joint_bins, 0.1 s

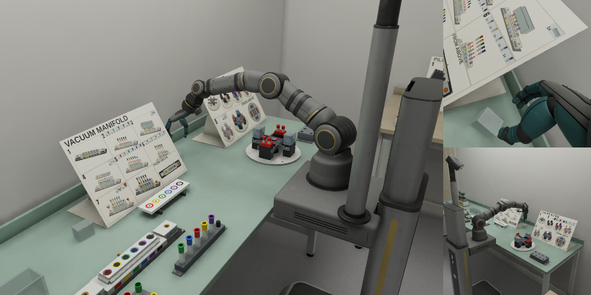R joints 14 58 17 51 11 43 -43, 684 6 915, -1 0 -100, 87 49 -1, 45, tips 13 10 104, 20 68 105, 5 68 105. Torso joints 531. Base. Camera -207 1082 1523, 48 -76 -43, -85 -53 -1

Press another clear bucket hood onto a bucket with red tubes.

129 127 129 134 129 123 126 146 128 128 128 128 128 128 128 128 128 128 128 128 128
